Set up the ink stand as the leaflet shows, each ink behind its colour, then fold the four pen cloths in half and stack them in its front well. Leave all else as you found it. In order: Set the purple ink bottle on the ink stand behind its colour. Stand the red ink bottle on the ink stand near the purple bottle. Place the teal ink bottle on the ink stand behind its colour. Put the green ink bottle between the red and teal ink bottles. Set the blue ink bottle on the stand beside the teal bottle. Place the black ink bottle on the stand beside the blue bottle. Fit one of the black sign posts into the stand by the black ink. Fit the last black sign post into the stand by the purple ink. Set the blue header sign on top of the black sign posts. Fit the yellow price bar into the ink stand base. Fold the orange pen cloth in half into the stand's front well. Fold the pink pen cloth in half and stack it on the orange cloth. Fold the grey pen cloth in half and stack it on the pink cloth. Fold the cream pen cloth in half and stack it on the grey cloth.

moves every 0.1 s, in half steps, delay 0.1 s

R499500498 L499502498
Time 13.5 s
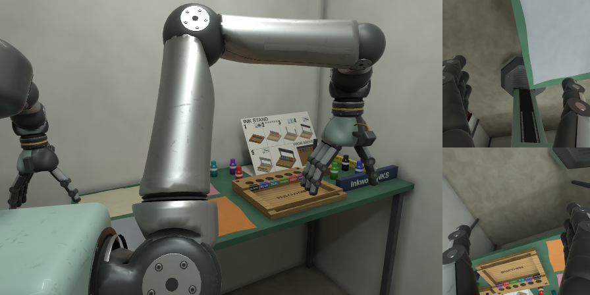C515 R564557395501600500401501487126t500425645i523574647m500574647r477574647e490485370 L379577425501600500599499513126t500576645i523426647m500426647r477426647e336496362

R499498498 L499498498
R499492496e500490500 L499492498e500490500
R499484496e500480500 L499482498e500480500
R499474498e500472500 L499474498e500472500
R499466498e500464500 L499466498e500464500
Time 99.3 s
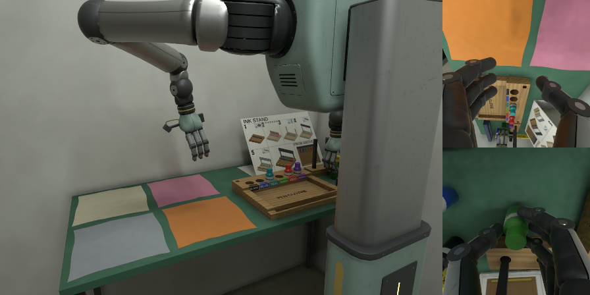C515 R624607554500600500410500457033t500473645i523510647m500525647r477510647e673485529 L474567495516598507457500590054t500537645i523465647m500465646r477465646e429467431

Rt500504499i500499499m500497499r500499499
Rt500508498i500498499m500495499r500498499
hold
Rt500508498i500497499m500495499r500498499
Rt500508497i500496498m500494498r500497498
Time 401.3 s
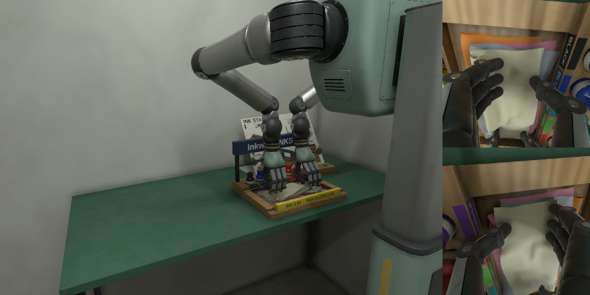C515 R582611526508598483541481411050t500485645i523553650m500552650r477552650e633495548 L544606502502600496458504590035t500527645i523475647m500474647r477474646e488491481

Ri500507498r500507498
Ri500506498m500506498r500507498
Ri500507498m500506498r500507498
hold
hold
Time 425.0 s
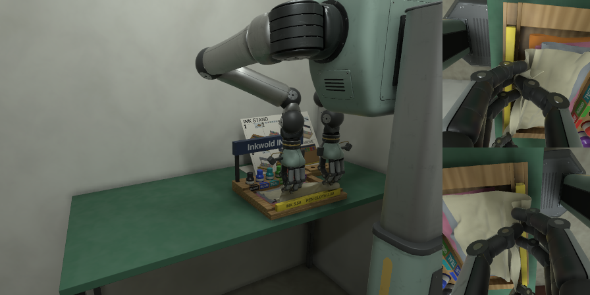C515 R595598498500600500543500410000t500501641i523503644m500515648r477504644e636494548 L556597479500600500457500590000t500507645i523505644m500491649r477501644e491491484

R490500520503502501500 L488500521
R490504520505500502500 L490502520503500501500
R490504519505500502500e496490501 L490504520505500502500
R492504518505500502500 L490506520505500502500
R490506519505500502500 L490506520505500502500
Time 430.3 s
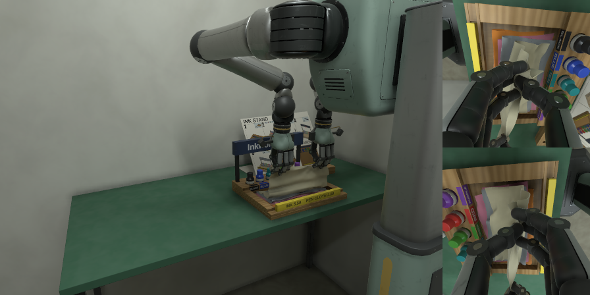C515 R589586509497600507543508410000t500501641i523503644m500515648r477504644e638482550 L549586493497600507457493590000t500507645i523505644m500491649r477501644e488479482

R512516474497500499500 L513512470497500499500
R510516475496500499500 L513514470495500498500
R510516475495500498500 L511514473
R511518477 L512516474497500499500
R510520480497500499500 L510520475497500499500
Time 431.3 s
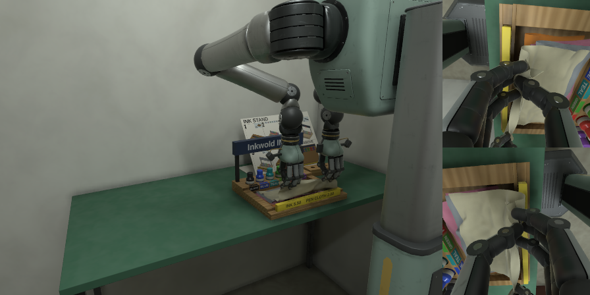C515 R595596498500600501543501410000t500501641i523503644m500515648r477504644e636491549 L555595480500600501457500590000t500507645i523505644m500490649r477501644e490489483

R504508492 L504508492e508500504
L502506495
hold
R499502498
hold
hold
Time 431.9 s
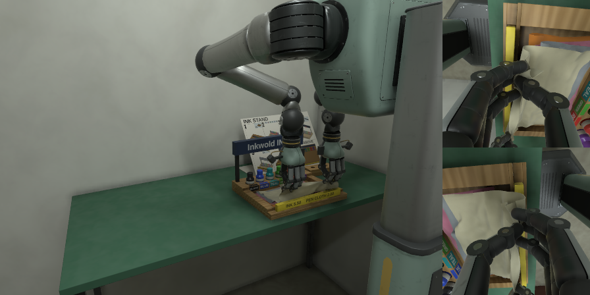C515 R595597497500600501543501410000t500501641i523503644m500515648r477504644e635493548 L556596479500600500457500590000t500507645i523505644m500490649r477501644e491490484

hold
R501500502 L498500501
R498500505 L498500505501500502500
R495500510503500501500 L495500510503500501500
R495498515503500503500e500486500 L494500513505500502500
R492498518505500502500 L491500516505500502500
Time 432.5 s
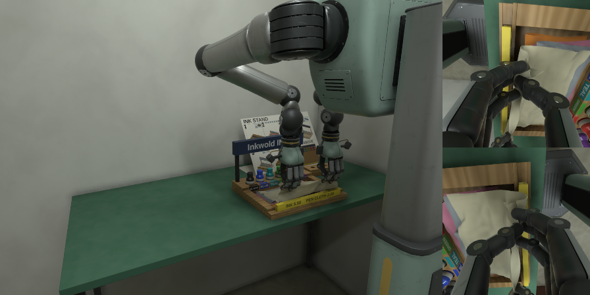C515 R594597499499600502543502410000t500501641i523503644m500515648r477504644e636493548 L555596481500600501457499590000t500507645i523505644m500490649r477501644e491489484

R492498518505500502500 L492502518505500502500
R492502518505500502500 L492506518506500504500
R493506517508500504500 L493510515506500504500
R493510517508500504500 L493512515508500504500
R493512515508500504500 L493512515508500504500
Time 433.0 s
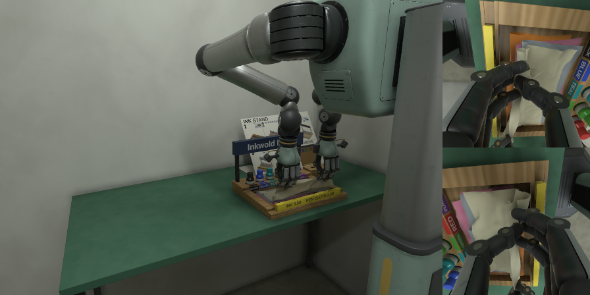C515 R592597504496600507543508410000t500501641i523503644m500515648r477504644e636491549 L552597486496600507457493590000t500507645i523505644m500490649r477501644e491489484

R494510513508500504500 L494512513508500504500
R494508508505500502500 L494510508507500502500
R498506505503500501500 L496508506
R497504503503500501500 L499506503503500501500
R498504501 L501504502
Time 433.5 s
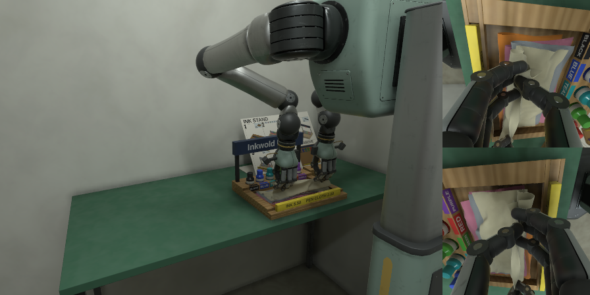C515 R590599508494599512542513410000t500501641i523503644m500515648r477504644e636492549 L551600489494599512457487590000t500507645i523505644m500490649r477501644e492490484

hold
hold
hold
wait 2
R501500502503500501500 L499502503503500501500
R498500505505500502500 L494502508
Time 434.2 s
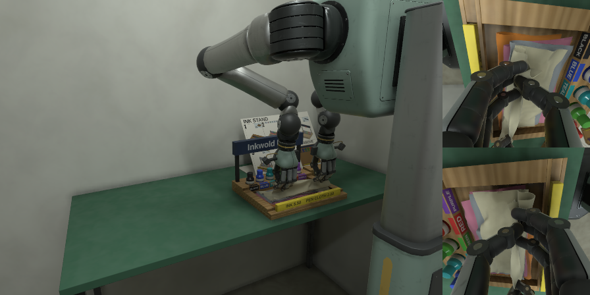C515 R590599508494599512542513410000t500501641i523503644m500515648r477504644e635492548 L551600490494599512458486590000t500507645i523505644m500490649r477501644e492491484

R496502508508500504500 L492502513505500502500
R495504510508500504500 L490504519508500504500
R494504513510500505500 L489506523510502505500
R492502513510502505500 L488506526513500506500
R493504511510500505500 L489508523513500506500
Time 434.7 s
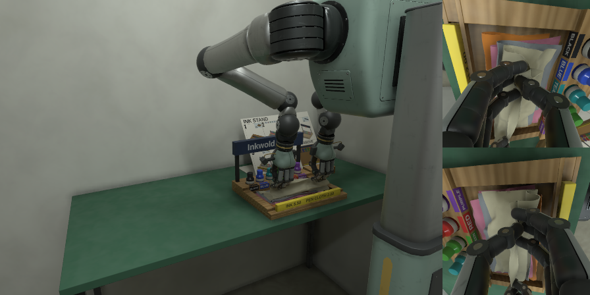C515 R589599511491598519542521412000t500501641i523503644m500515648r477504644e634493548 L548600494491598518459480589000t500507645i523505644m500490649r477501644e492491484

R495506510513500506500 L492510518512500504500
R496506508512500504500 L493510515510500503500e508498504
R496504506508500504500 L494508513508500504500e510498505
R497504503505500502500 L494506508506500504500
R501504502505500502500 L497506503505500502500
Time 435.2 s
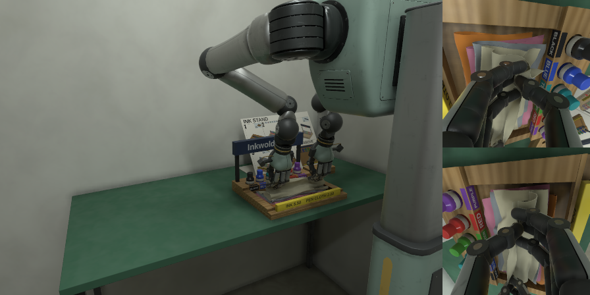C515 R587600514487595528541531414000t500501641i523503644m500515648r477504644e632494547 L546602500487595528460469586000t500507645i523505644m500490649r477501644e494491486

hold
R499500498
hold
hold
hold
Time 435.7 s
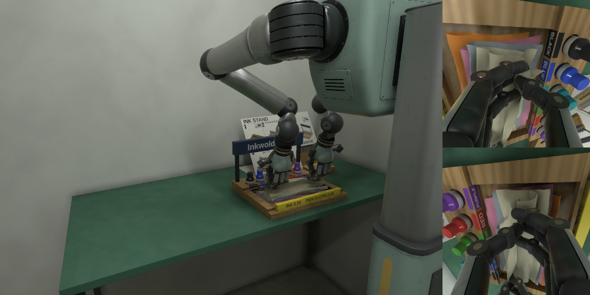C515 R586600515486594530540533415000t500501641i523503644m500515648r477504644e631495547 L545603501486594530460467586000t500507645i523505644m500490649r477501644e495492486

hold
hold
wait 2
R503500497 L501500497
R504496494 L503498497
R504492492 L504494494
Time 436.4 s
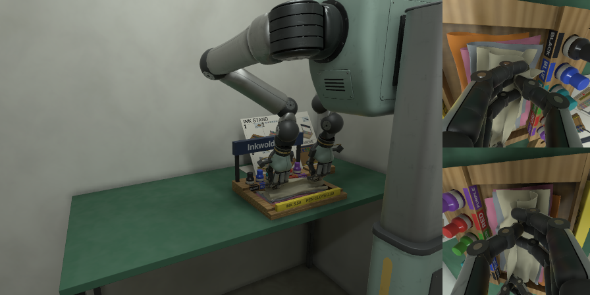C515 R587600515486594530540533415000t500501641i523503644m500515648r477504644e631495547 L545603501486594530460467586000t500507645i523505644m500490649r477501644e495492486

R505490490 L505492490
R504498488503500501500 L505496490503500501500
R504506488 L506502492
R505514490 L506510492
R504520492 L504516492
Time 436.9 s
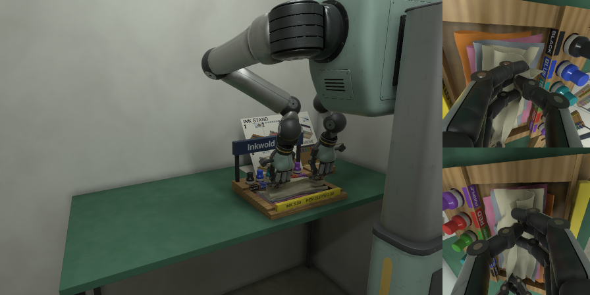C515 R588599512485594531540534415000t500501641i523503644m500515648r477504644e629495547 L546601499486594531460466585000t500507645i523505644m500490649r477501644e496492487

R505522490 L502518493
R506520487 L503516490
R504520488 L505516490
R506520487 L505516490
R507516489 L504512492
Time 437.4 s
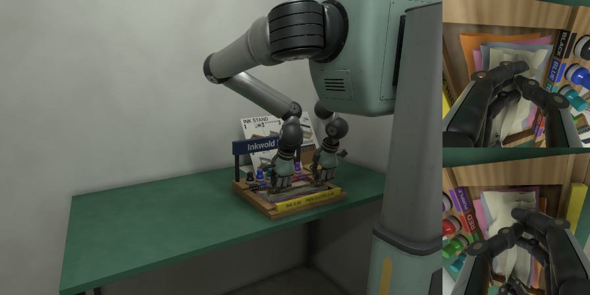C515 R589604510485594531540534415000t500501641i523503644m500515648r477504644e628500546 L547606497486594531460466585000t500507645i523505644m500490649r477501644e497496486

R503514490e492506496 L504510492
R504512492 L502510493
R502508495
L501504497
R501502497 L501502497
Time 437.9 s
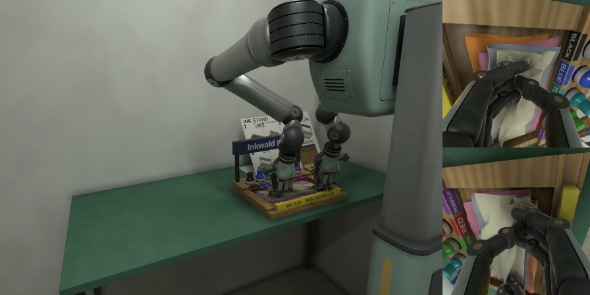C515 R590607508485594531540534415000t500501641i523503644m500515648r477504644e627502545 L548608496486594531460466585000t500507645i523505644m500490649r477501644e498498486

hold
hold
R499502503 L498500501
R498502505 L498500505e488506491
R495502510 L496502508e485512486
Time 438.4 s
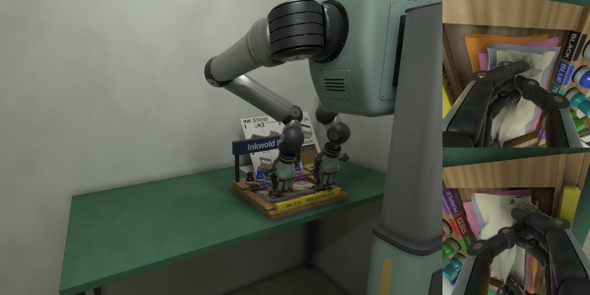C515 R590607508485594531540534415000t500501641i523503644m500515648r477504644e627502545 L548608496486594531460466585000t500507645i523505644m500490649r477501644e498498486

R492500513 L495502510e485510486
R491500516 L494502513e488502491
R490502519e523500505 L492500513e490496495
R489502523e531506504 L493500515
R491502522e527502503 L493500515502498499500
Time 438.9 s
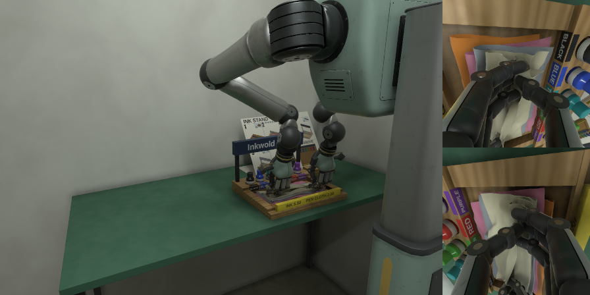C515 R587607513485594531540534415000t500501641i523503644m500515648r477504644e630501546 L546608500486594531460466585000t500507645i523505644m500490649r477501644e494499484

R493502515e516498503 L494500513
R493502511e509498501 L494502508
R495500510e507496502 L496502506
R496500508
R499502503 L500500500
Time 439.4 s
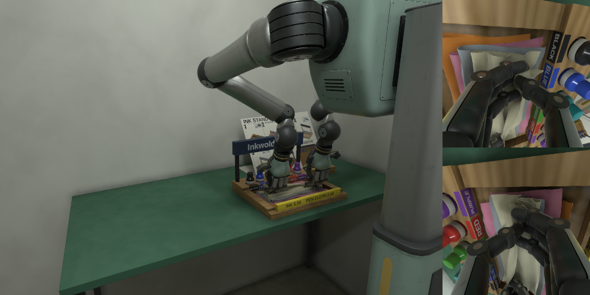C515 R585607517485594531540534415000t500501641i523503644m500515648r477504644e635501546 L544608503486594531459466585000t500507645i523505644m500490649r477501644e493498483

hold
hold
R502502495 L501502496
R505502490 L504502492
R505502485 L507502489
R508502482 L508502487
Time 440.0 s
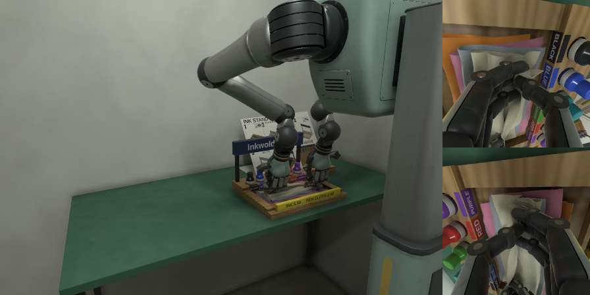C515 R585607517485594531540534415000t500501641i523503644m500515648r477504644e635501546 L545608502486594531459466585000t500507645i523505644m500490649r477501644e493498483

R510502480 L508502482
R511500477 L508502480
R511500477 L508502480501500502500
R511502477 L508502480
R510504480 L508502482
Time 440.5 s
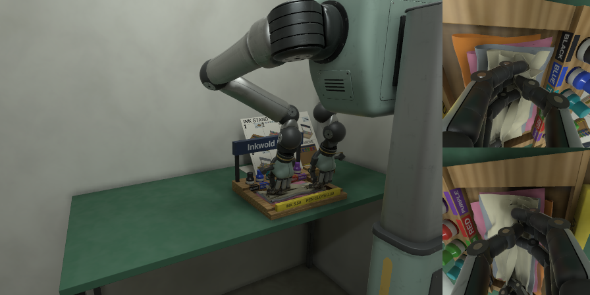C515 R588607512485594531540534415000t500501641i523503644m500515648r477504644e633504545 L547608498485594531460465585000t500507645i523505644m500490649r477501644e495500484

R508502482 L508502487
R506502487 L505502490
R503502490 L502502493
hold
hold
